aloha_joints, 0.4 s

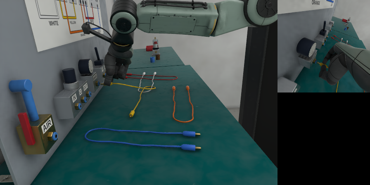R joints 43 2 95 -34 -83 101, 360 -413 76, 28 -19 -94, -73 -68 -8, 0, tips 22 41 129, 25 64 131, 8 54 75, -14 52 67. Torso joints 779. Base. Camera 721 157 280, -62 -71 -34, -73 68 -8
[0.747, 0.043, 1.654, -0.597, -1.443, 1.768, 0.00, 0.022, 0.041, 0.129, 0.025, 0.064, 0.131, 0.008, 0.054, 0.075, -0.014, 0.052, 0.067, 0.779, 0.000, 0.000, 0.000]

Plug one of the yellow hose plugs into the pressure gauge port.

[0.748, 0.067, 1.626, -0.597, -1.440, 1.769, 0.00, 0.023, 0.049, 0.125, 0.027, 0.055, 0.125, 0.008, 0.054, 0.076, -0.014, 0.052, 0.068, 0.779, 0.000, 0.000, 0.000]
